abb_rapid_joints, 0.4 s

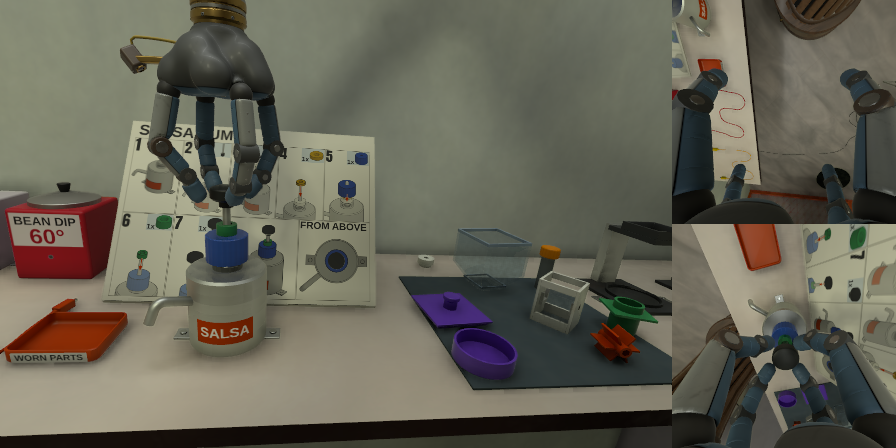R joints 0 110 -126 103 105 -53 172, 547 129 978, 0 -1 -100, 16 -99 1, 44, tips 0 -32 179, 32 0 179, 0 32 179, -32 0 179. L joints -69 -64 101 145 82 -113 53, 338 480 1086, 8 -3 -100, -91 -40 -6, 195, tips 0 110 179, 110 0 179, 0 -110 179, -110 0 179. Torso joints 396. Base. Camera 103 217 1062, 83 -48 -28, -48 -87 7
T_ROB_R: MoveAbsJ [-0.2,110.3,-125.8,102.9,105.3,-52.6,172.2], vmax, fine, tool0;
T_ROB_R: g_MoveTo 44.3;
T_ROB_R: Set_thumb [0.0,-31.8,179.0];
T_ROB_R: Set_index [32.1,0.0,178.8];
T_ROB_R: Set_middle [0.0,32.1,178.8];
T_ROB_R: Set_ring [-32.1,0.0,178.8];
T_ROB_L: MoveAbsJ [-68.8,-63.8,101.2,145.2,82.2,-112.6,52.9], vmax, fine, tool0;
T_ROB_L: g_MoveTo 195.4;
T_ROB_L: Set_thumb [0.0,109.8,178.8];
T_ROB_L: Set_index [109.9,0.0,178.8];
T_ROB_L: Set_middle [0.0,-109.9,178.8];
T_ROB_L: Set_ring [-109.9,0.0,178.8];
Set_torso [395.9];
Set_base [0.0,0.0,0.0];

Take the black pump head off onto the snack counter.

T_ROB_R: MoveAbsJ [-0.2,110.3,-125.8,102.8,105.3,-52.6,172.2], vmax, fine, tool0;
T_ROB_R: g_MoveTo 20.8;
T_ROB_R: Set_thumb [0.0,-22.2,179.1];
T_ROB_R: Set_index [24.3,0.0,179.0];
T_ROB_R: Set_middle [0.0,29.7,178.1];
T_ROB_R: Set_ring [-24.2,0.0,179.0];
Set_base [0.0,-0.1,0.0];
